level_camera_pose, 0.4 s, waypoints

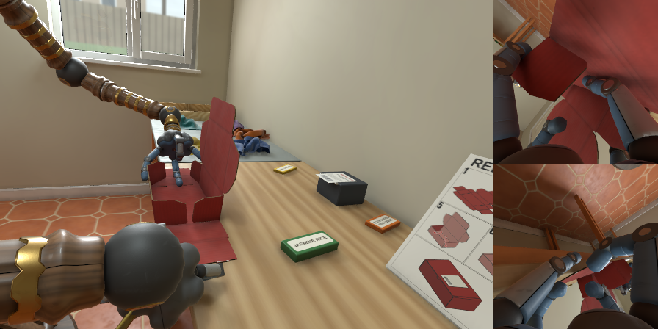R -108 394 428, -8 72 69, -29 -68 67, 15, tips 0 0 179, 34 0 132, 0 35 132, -34 0 132. L -182 335 846, 32 50 -80, -17 87 47, 45, tips 0 30 186, 105 2 178, 0 -34 132, -80 2 178. Base. Camera 380, 3 31 95, 99 -10 0
R473599357492572569471432567015t500500500i500500500m500500500r500500500 L454584461532550420483587547045t500500500i500500500m500500500r500500500 B500500500

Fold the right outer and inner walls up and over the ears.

R472597362492572569473432568015 L455584461532550420483587547053t500507502i493497502m500500501r510501500
